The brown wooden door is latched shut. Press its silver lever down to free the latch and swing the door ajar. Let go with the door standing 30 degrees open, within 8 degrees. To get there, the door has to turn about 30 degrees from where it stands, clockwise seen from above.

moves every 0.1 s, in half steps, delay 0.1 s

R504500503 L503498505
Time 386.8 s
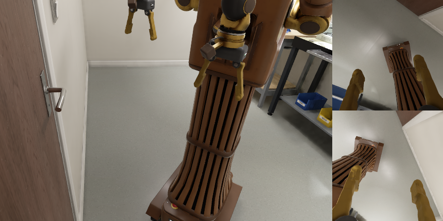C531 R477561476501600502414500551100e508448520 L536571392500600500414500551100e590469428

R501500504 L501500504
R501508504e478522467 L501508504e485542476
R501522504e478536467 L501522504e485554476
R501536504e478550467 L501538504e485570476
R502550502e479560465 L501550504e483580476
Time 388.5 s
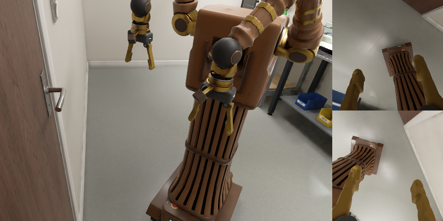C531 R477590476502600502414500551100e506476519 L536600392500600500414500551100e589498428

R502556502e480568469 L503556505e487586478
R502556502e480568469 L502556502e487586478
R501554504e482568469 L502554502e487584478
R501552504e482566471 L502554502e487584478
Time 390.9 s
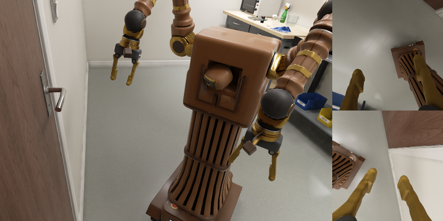C531 R462598454480597485404483521045e507499517 L567621374500600500414500551100e613517418

R438456407482460532500 L534498484
R438460407482460532500
R438464405482460532500
R437468403482460530500
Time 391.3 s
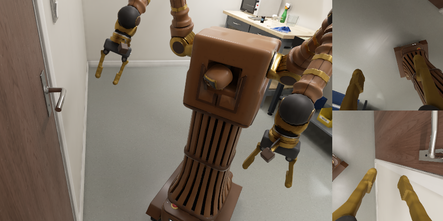C531 R451591439469591471405468502045e503501514 L576621368500600500414500551100e618517417

R437476403482460530500 L502500502
R437484403482460530500
R437498403482460530500
R438510403482462530500
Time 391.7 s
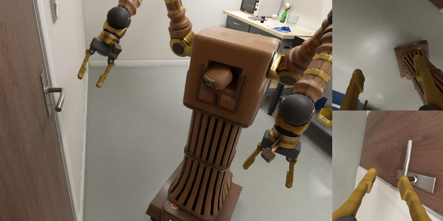C531 R441586423464582456413453485045e495505509 L577621368500600500414500551100e618517417

R444528410485468524500
R450540421487478518500
R460546436492486511500
R471546450
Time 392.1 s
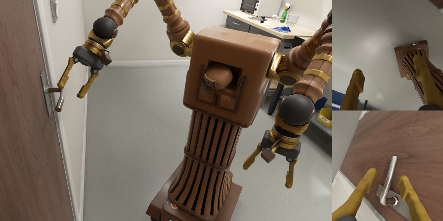C531 R431589406463572441426439473045e485513502 L577621368500600500414500551100e618517417

R481540465
R487530476
R494518487
hold
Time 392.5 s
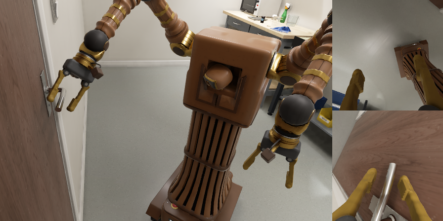C531 R426596399463570439428437471045e480520495 L577621368500600500414500551100e618517417

hold
hold
hold
hold
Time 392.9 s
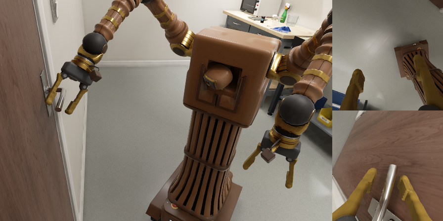C531 R425597398463570439428437472045e480521494 L577621368500600500414500551100e618517417

hold
R507498505 L503496505
L503496506
hold
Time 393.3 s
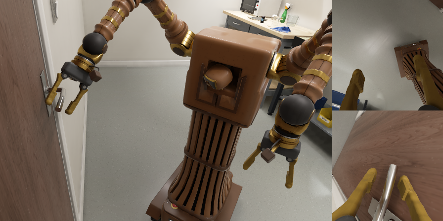C531 R425597398463570439428437472045e480521494 L577621368500600500414500551100e618517417

hold
hold
L502498502
hold
